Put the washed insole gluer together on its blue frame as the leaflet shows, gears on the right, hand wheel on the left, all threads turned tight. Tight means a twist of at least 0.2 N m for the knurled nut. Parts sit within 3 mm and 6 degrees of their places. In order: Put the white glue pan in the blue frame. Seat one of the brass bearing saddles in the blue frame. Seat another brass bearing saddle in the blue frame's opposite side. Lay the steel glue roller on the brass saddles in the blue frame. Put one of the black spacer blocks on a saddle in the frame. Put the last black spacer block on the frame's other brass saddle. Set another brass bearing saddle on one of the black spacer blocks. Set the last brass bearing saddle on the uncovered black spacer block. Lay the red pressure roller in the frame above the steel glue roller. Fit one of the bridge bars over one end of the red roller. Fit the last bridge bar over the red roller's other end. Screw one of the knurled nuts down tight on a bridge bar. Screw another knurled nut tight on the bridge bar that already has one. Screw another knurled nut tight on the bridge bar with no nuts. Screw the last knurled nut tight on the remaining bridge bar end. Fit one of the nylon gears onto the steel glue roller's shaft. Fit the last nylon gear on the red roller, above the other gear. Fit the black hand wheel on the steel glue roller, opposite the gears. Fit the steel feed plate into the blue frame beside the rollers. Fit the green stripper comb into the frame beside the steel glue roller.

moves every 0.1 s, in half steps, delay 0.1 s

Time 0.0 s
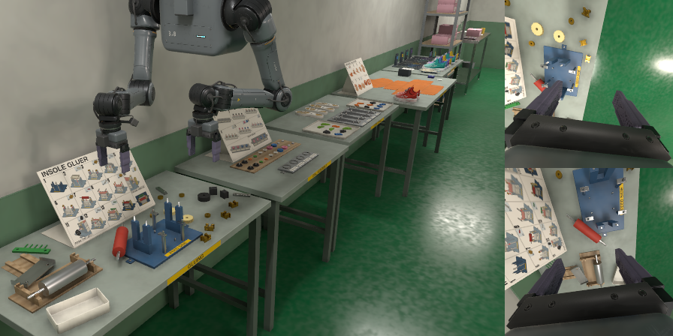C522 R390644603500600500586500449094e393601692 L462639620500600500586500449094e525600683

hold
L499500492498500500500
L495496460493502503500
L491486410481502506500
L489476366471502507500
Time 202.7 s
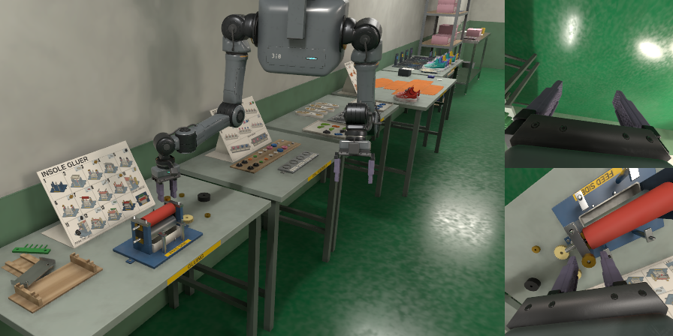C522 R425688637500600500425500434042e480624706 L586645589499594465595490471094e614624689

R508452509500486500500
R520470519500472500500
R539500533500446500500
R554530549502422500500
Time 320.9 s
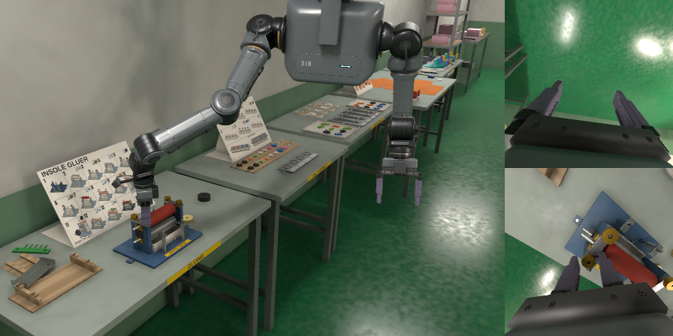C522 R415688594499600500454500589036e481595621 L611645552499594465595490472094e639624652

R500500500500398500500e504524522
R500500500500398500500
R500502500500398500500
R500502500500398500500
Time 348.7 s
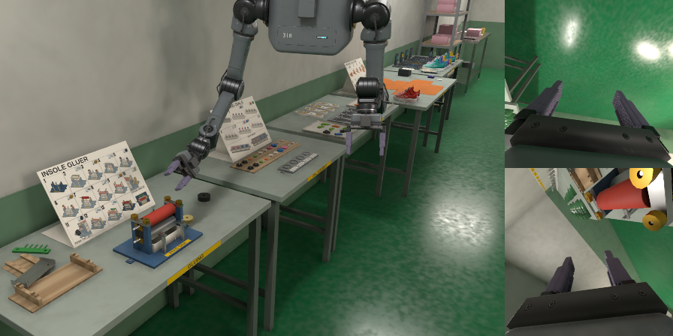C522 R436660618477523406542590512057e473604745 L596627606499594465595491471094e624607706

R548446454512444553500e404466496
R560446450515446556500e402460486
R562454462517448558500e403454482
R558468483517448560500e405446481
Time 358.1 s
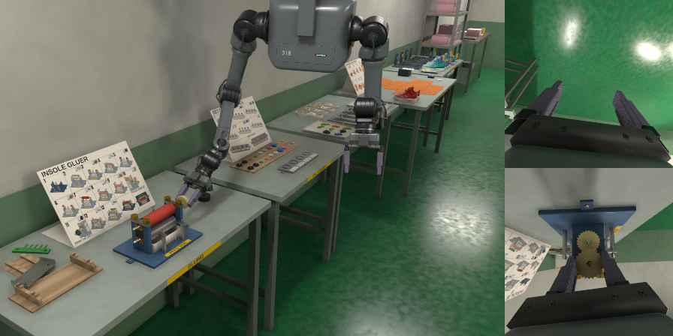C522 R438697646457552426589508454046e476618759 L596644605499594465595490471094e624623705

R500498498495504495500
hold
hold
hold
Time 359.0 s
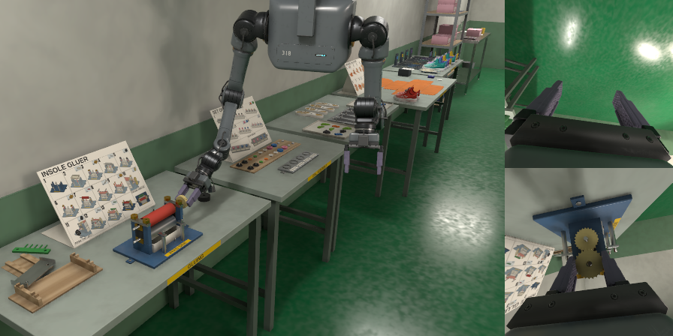C522 R437696644456550425586500449046e478619758 L596644605499594465595490471094e624623705

R494500489
R494498489
R494498491
R494500491
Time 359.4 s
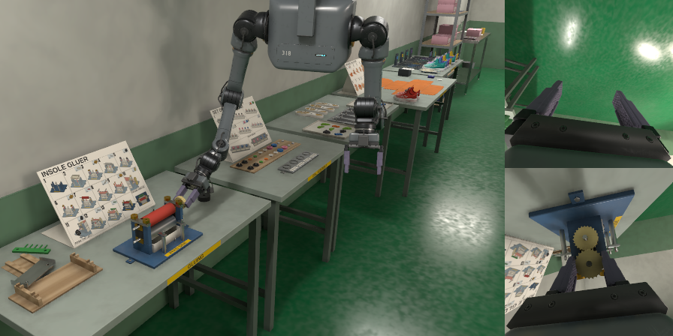C522 R436696642456550425586500449046e478619756 L596644605499594465595490471094e624623705

R494500491
R494500491
R494500491
R494500489
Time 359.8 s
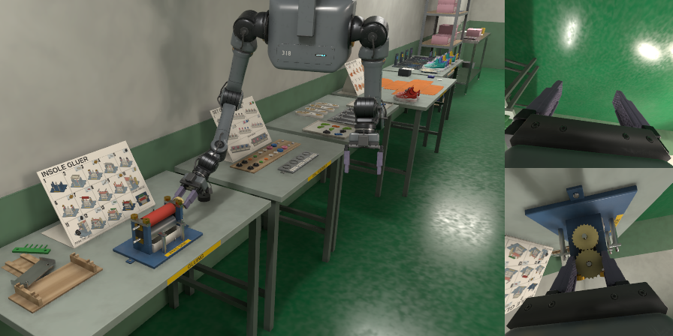C522 R434696640456550425586500449046e477620754 L596644605499594465595490471094e624623705

R494498489
R494500491
R497500494
hold
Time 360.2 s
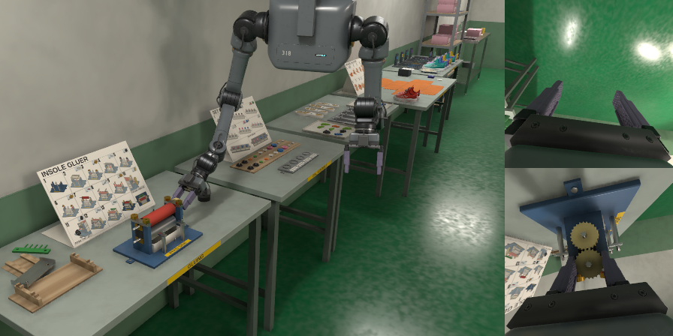C522 R433696638456550426586500449046e477620752 L596644605499594465595490471094e624623705

hold
R500500500506500497500
R500500500513500493500
R500500500515500493500
R500500502513500493500
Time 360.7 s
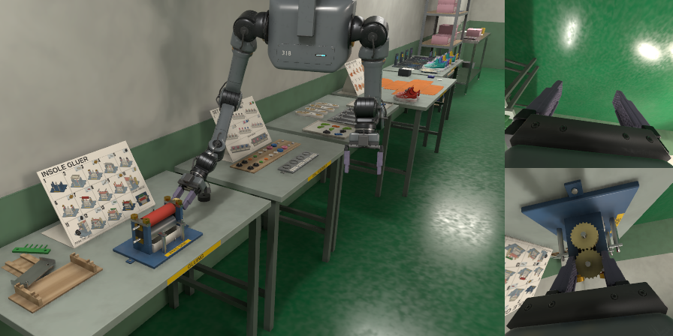C522 R433696638457556429586500449046e475619753 L596644605499594465595490471094e624623705

R503500504
hold
R503500504
hold
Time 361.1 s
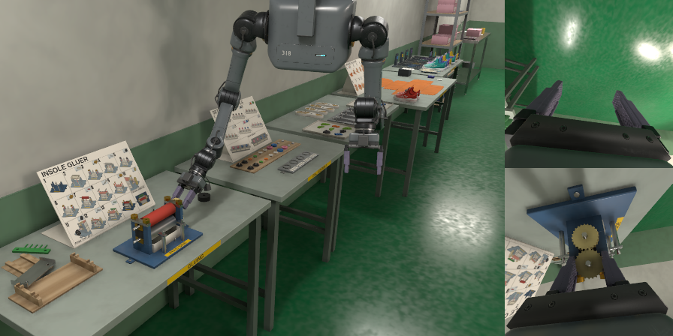C522 R434696638459560431586501449046e475619753 L596644605499594465595490471094e624623705

hold
hold
R500500502502500500512
hold
hold
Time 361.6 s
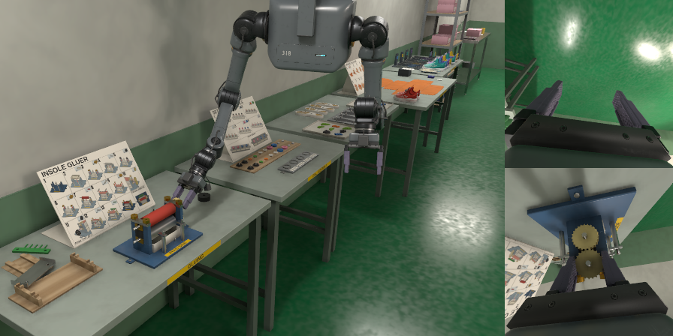C522 R434696639459560432586501449046e475619753 L596644605499594465595490471094e624623705

hold
hold
hold
R506492509
R515478524
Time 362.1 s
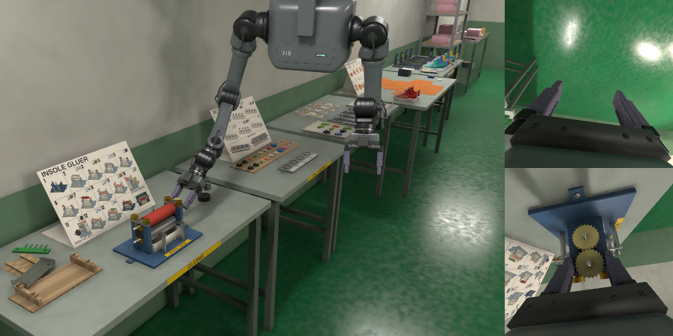C522 R434696639459560432586501449058e475619754 L596644605499594465595490471094e624623705

R518472533500498500518
R513472528500496502500
R509478525507484513500
R508490533516466532500
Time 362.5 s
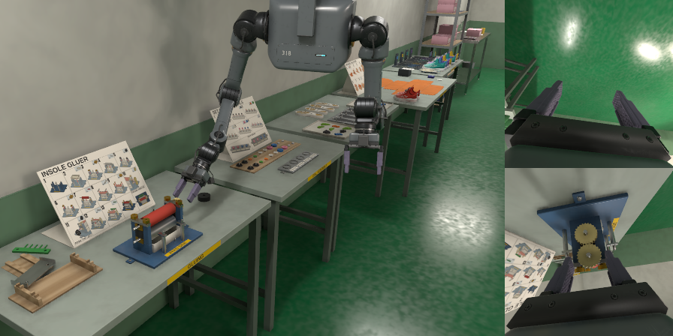C522 R437690645460560431588503452058e474616763 L596644605499594465595491471094e624623705

R508502545523450547500
R510510551524442552500
R510512553525438556500
R512514553523438559500
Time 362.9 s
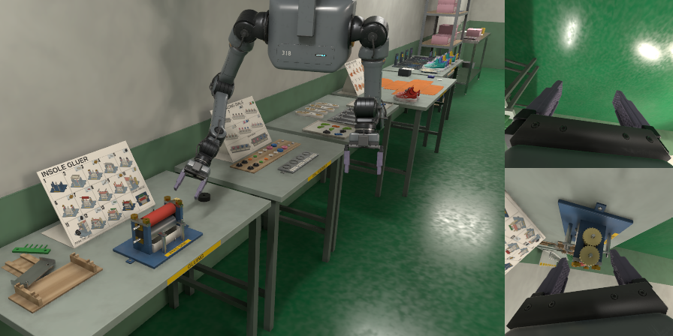C522 R440691655466559427591541491076e461607771 L596644605499594465595491471094e624623705

R510514553522438561500e441458513
R510516553520438561500
R510514553518440562500
R512516555516440562500
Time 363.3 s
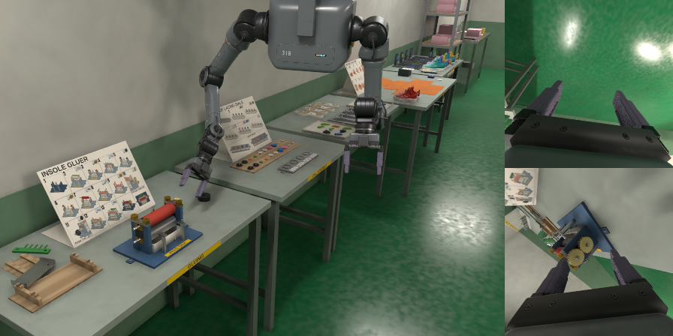C522 R442693666474558423561572533076e452600773 L596644605499594465595491471094e624624705

R510516555514440563500
R508514553512440565500
R510516553510440565500
R512516553508440566500
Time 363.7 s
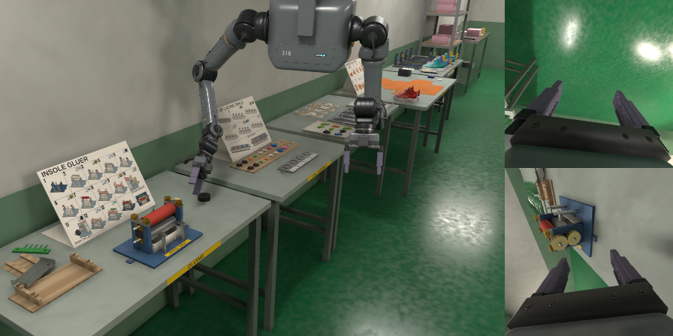C522 R444697678483557419500582557076e444594774 L596644605499594465595491471094e624624705

R512516553506442566500
R510516553504444566500
R510516555500444567500
R510518555499442569500
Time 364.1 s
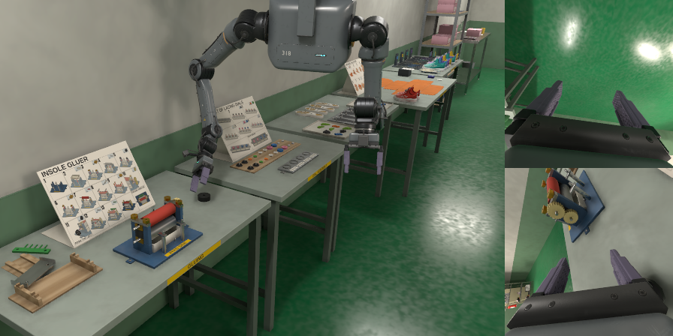C522 R447701691493554416431558543076e442592773 L596644605499594465595491471094e624624705

R512520553499444569500
R512520551496446566500
R510522543496456556500
R506522529496472535500
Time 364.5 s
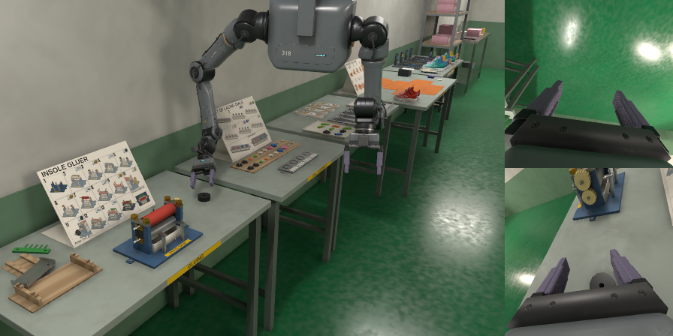C522 R449705703502551414401513506076e444595772 L596644605499594465595490471094e624624705

R503518514499486518500
R501508506500494508500
R500502502
hold
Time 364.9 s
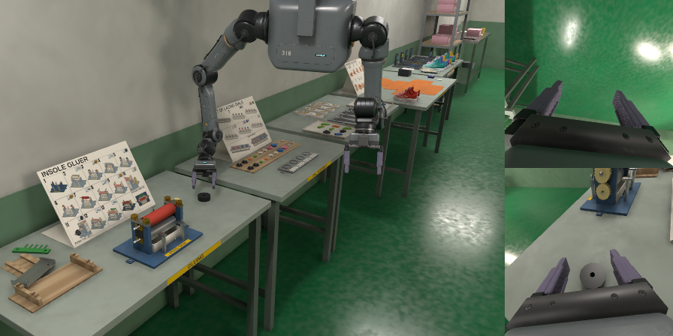C522 R450708706504550413400500495076e446597771 L596644605499594465595490471094e624624705

hold
R500518498
R500534498
R502540498
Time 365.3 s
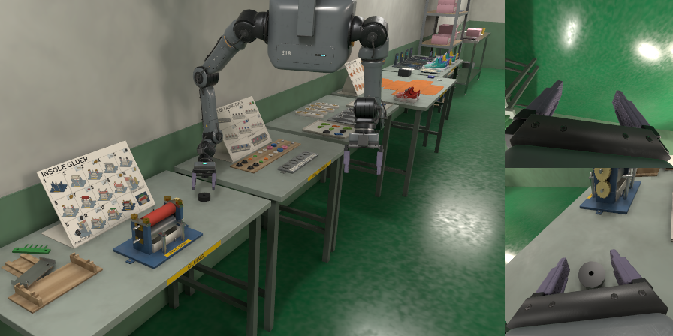C522 R450712706504550413400500495076e449600770 L596644605499594465595490471094e624624705

R500540500
R500532500
R500524500
R498514500
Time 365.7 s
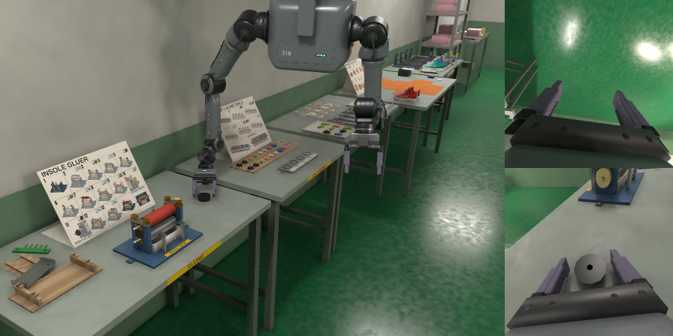C522 R450719706504550413400500495076e456607766 L596644605499594465595490471094e624624705

hold
hold
R500500500502500500464
hold
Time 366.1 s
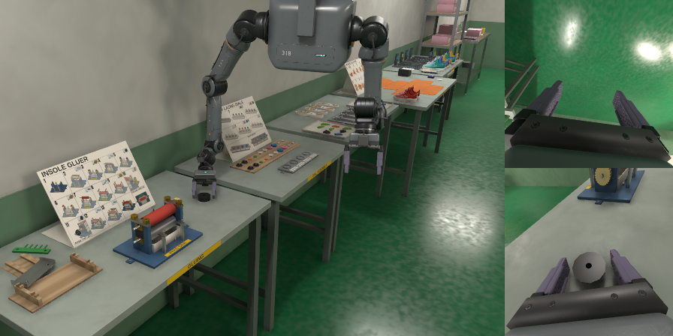C522 R450719706504550414400500496076e457608766 L596644605499594465595490471094e624624705

hold
hold
hold
hold
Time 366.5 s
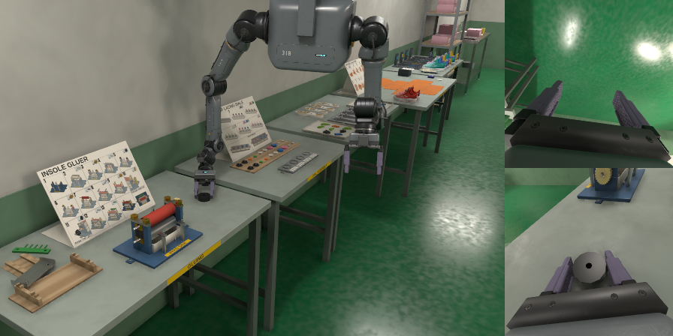C522 R450719706504551414400500496055e456607766 L596644605499594465595490471094e624624705

hold
hold
R500480500498500500500
R500456500
R498428502
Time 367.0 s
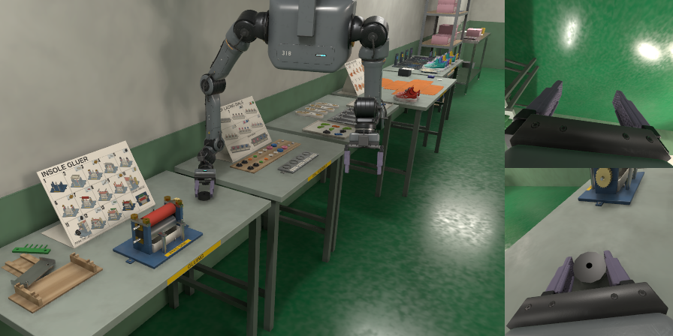C522 R450716706504550414400500496055e455606767 L596644605499594465595490471094e624624705

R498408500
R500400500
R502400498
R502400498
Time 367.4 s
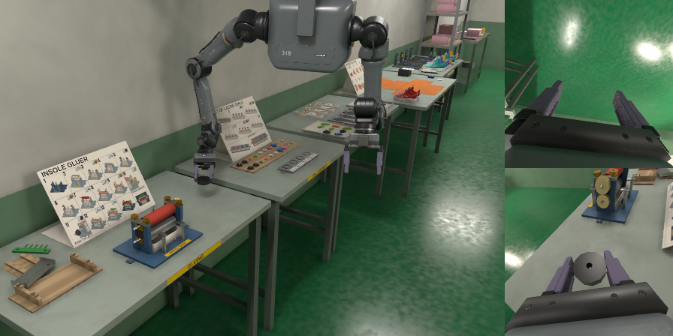C522 R450694706503551414400500496055e435584773 L596644605499594465595491471094e624624705

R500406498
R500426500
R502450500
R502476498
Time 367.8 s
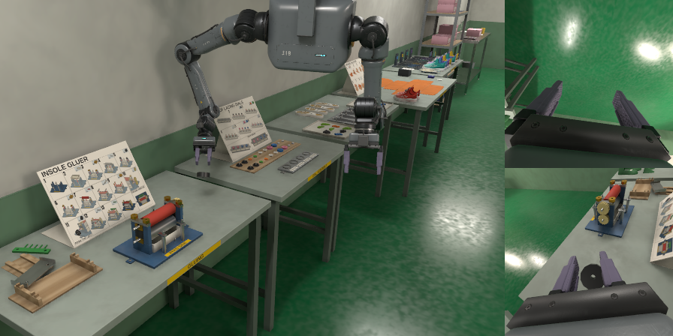C522 R450677706504550414400500496040e426571771 L596644605499594465595491471094e624624705

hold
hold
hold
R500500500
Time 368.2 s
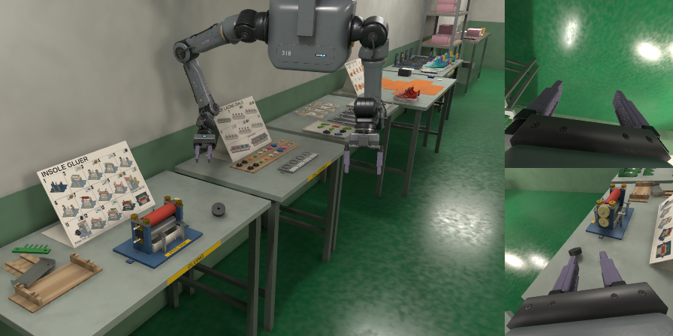C522 R450676706504550413400500496040e426570771 L596644605499594465595490471094e624624705

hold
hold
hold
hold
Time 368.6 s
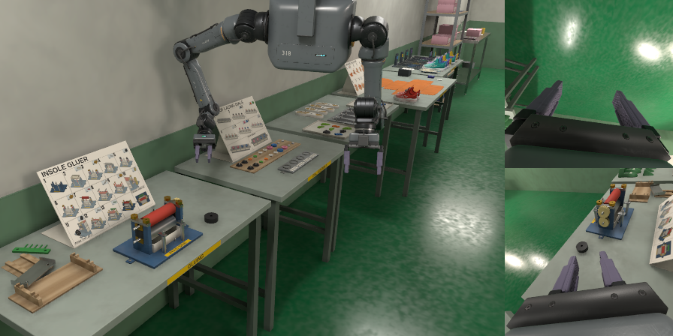C522 R450676706504550413400500496040e426570771 L596644605499594465595490471094e624624705

hold
R502498491500500500536
R506498479
R512516455500498500500
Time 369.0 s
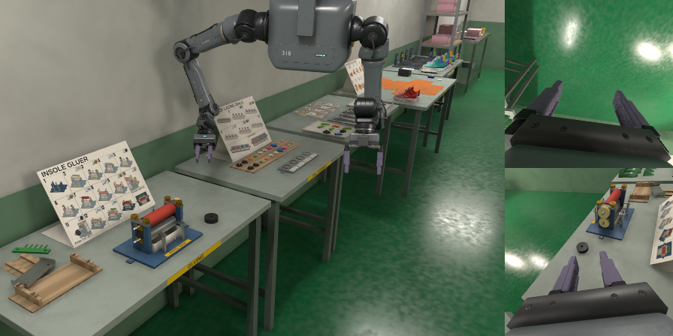C522 R451676704504550413400500496040e426570770 L596644605499594465595490471094e624624705

R518538436500496500500
R522550425500496500500
R522554423502496500500
R521554425502496500500
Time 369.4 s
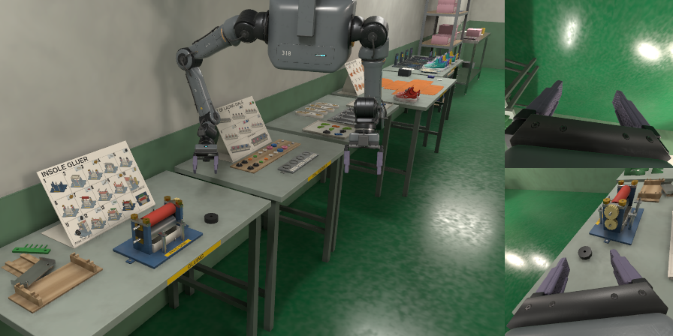C522 R455686688506550414400500493076e430582768 L596644605499594465595490471094e624624705

R521554425500496500500
R522556425500494500500
R522556425
R521554427502496500500
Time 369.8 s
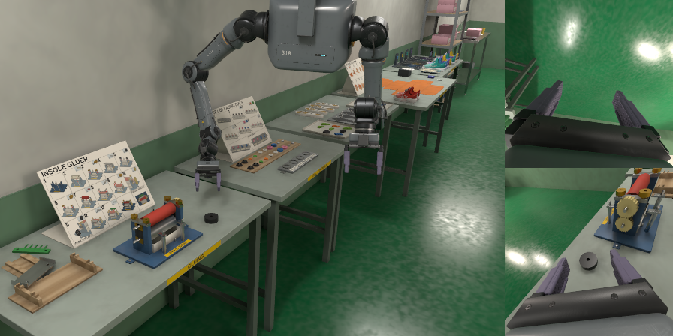C522 R460699671509549414401500489076e438596760 L596644605499594465595490471094e624623705

R520552433502496500500
R515538448
R510524468
R503514485
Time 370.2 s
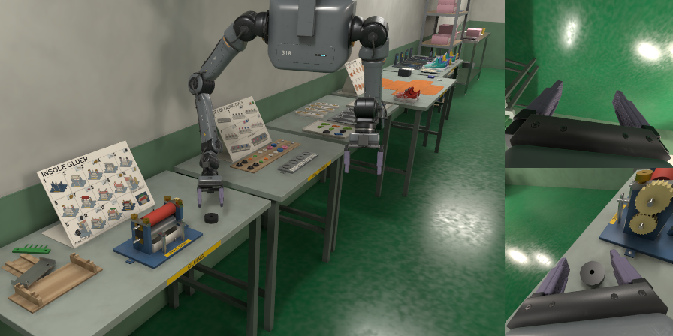C522 R463708659511550414401500487076e445605752 L596644605499594465595490471094e624623705

R501504494500498502500
R500500498
hold
hold
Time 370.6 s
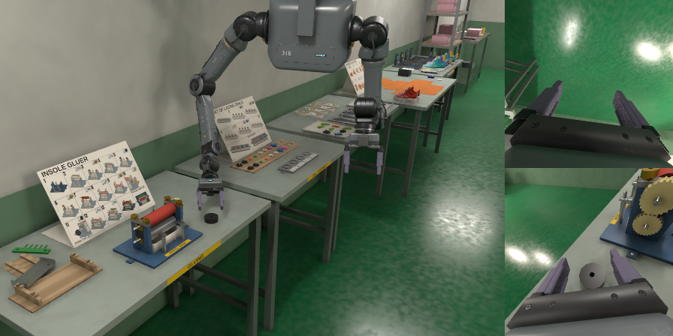C522 R463708658511550414401500487076e445605751 L596644605499594465595490471094e624624705

hold
hold
R500500502
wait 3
R500516500
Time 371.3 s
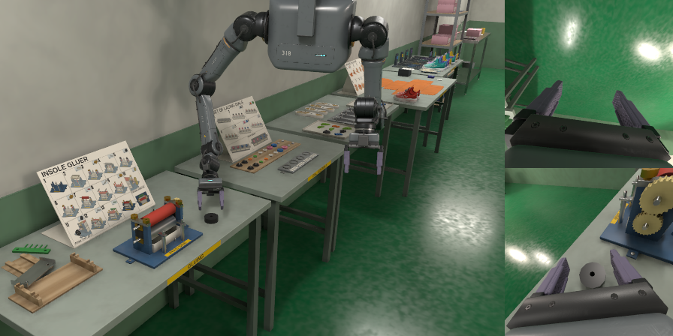C522 R463708658511550414401500487076e445605751 L596644605499594465595490471094e624624705

R500534498
R502540498500502498500
R502536498
R500530500
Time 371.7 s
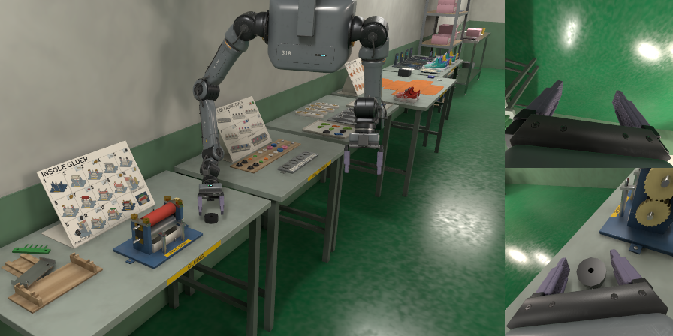C522 R464716658511550414401500487076e451611747 L596644605499594465595490471094e624624705

R498524500
R498514500
R500504500
hold
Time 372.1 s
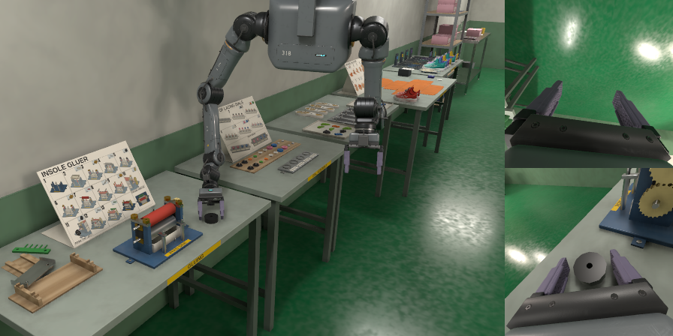C522 R463719658511550414401500487076e454613745 L596644605499594465595490471094e624624705

R500500500500500500464
hold
R500500500
hold
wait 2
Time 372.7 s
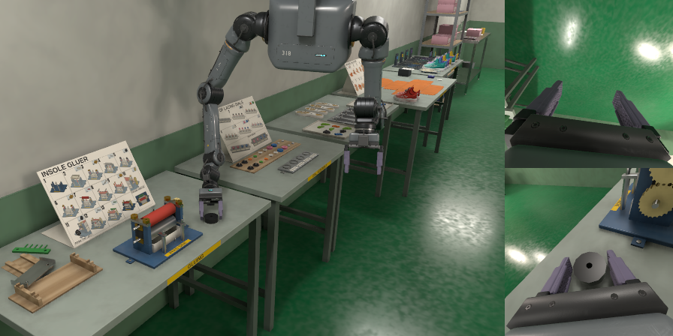C522 R463719658511550414401500487057e454613745 L596644605499594465595490471094e624624705

hold
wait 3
R500478500
R500452500500498502500
R498426500
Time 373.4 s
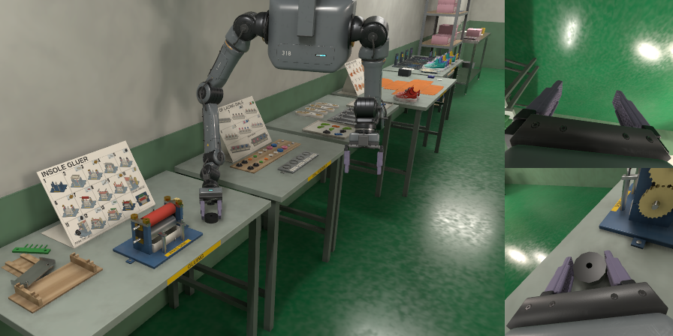C522 R464716658511550414401500487057e449609748 L596644605499594465595490471094e624624705

R500406500500500500500
R500398500
R500396498
R502396498
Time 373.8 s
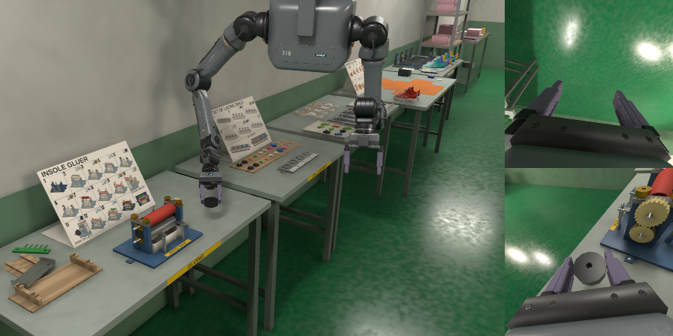C522 R463695658511551414401500487057e435595755 L596644605499594465595491471094e624624705

R502402498
R502426500
R500450498
R500474498
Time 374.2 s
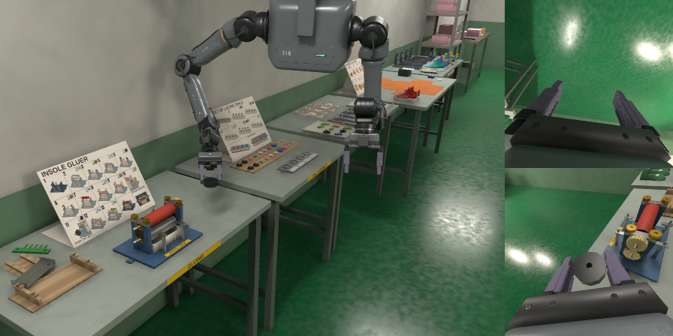C522 R463677658511550414401500487057e427583757 L596644605499594465595491471094e624624705

R500492500
hold
hold
hold
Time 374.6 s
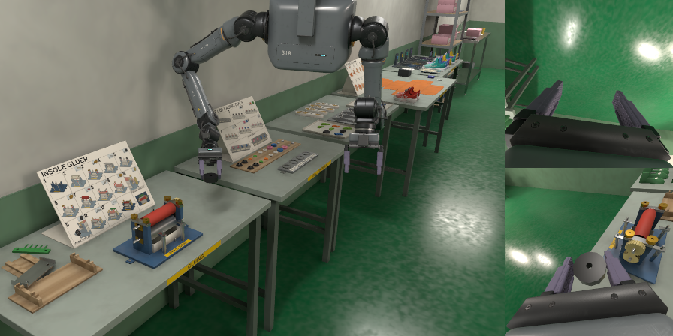C522 R463674658511550414401500487057e426583758 L596644605499594465595490471094e624624705

B501495505
B502487513
B503478523
B505469532
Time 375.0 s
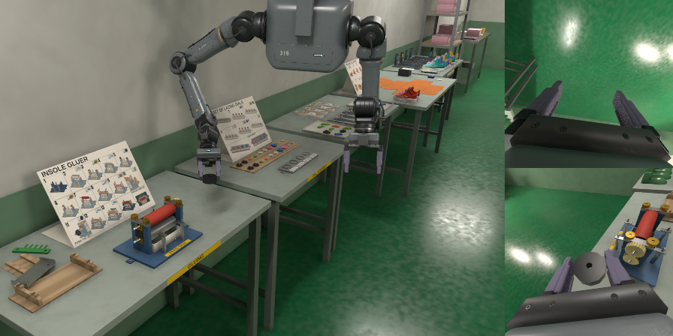C522 R461675655514550415401500483057e420583753 L596644608500594465596490475094e619624709

B506461540
B508455547
B509448554
B510443560
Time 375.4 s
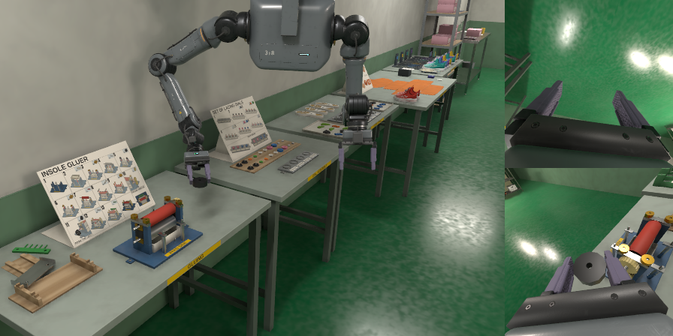C522 R452675644526550417405500470057e398583735 L592644616505594465599491489094e601624719

B511439564
B513436567
B513434569
B513433570
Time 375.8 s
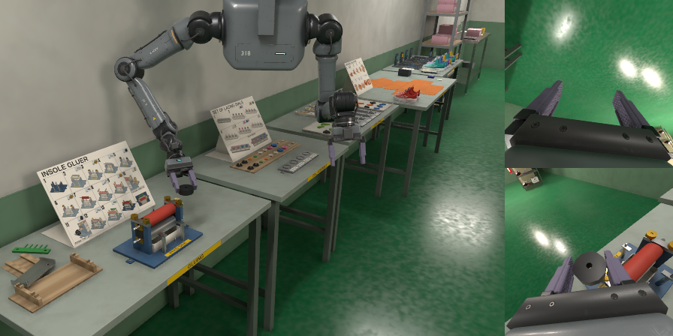C522 R443675628541550424412500453057e377583712 L586644625511594467599491507094e580624728

B513434569
B512436567
B511439565
B511443560
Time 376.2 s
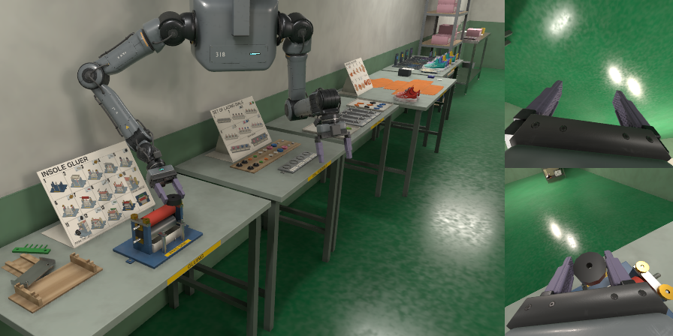C522 R437675607556550434424500435057e354583675 L577644635518594470596491528094e549624734

B510449554
B508455547
B506462540
B505469532
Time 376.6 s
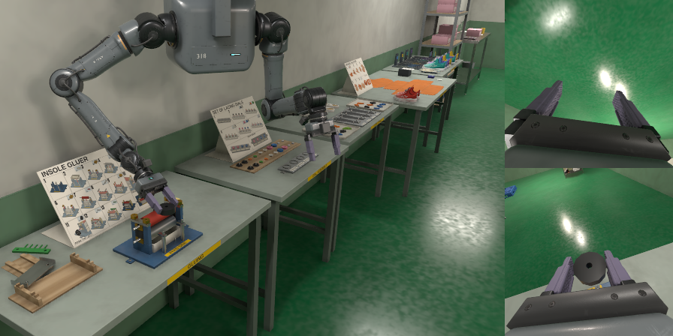C522 R435675590566550444435500424057e342583642 L569644641523594473590491543094e525624734

B503478523
B502487514
hold
hold
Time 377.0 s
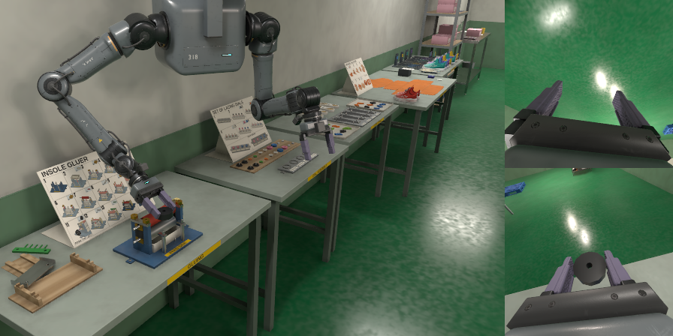C522 R435675584569550448440500420057e338583627 L566644642524594474587491548094e514624732

hold
hold
hold
hold
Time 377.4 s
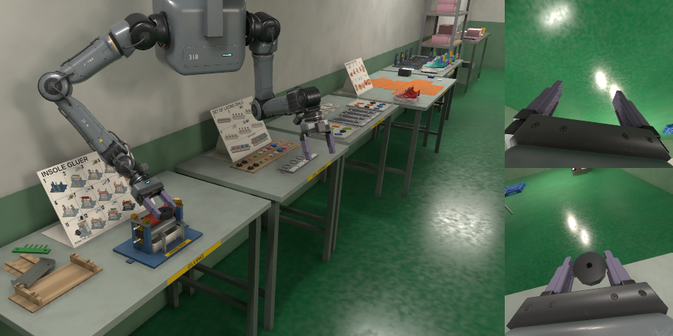C522 R436675584569550448440500420057e338583627 L566644643524594474587490548094e514624732

R500500498502500500500
R495498487509502496500
R493500471521504492500
R483518450541508488500
